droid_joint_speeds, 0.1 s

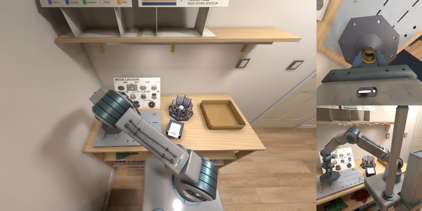R joints -64 53 -22 79 23 53 80, 445 474 146, -1 0 -100, -69 -72 0, 37. Torso joints 602. Base. Head -1 49. Camera 2 150 811, 66 -1 -75, -1 -100 0

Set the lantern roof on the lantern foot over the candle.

[0.29, -0.32, -0.07, 0.54, 0.02, -0.20, -0.51, 0.76, 0.000, 0.000, 0.000, 0.00, 0.00, 0.00]
